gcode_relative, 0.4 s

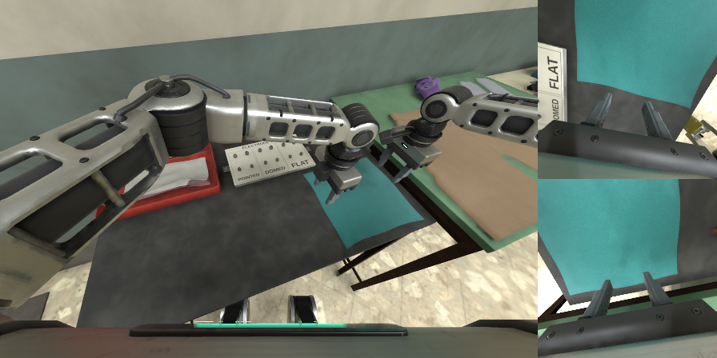R 457 -353 58, 2 1 -100, 94 33 2, 54. L 387 -150 57, 2 1 -100, -94 -33 -2, 53. Base. Head 0 52. Camera 115 0 459, 61 0 -79, 0 -100 0

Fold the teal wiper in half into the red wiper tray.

T1 G91 G1 X-3.6 Y-21.9 Z-22.0 A-0.2 B0.8 C0.1 S54.0
T2 G91 G1 X-3.7 Y-21.5 Z-21.3 A-0.3 B0.8 C0.1 S53.5
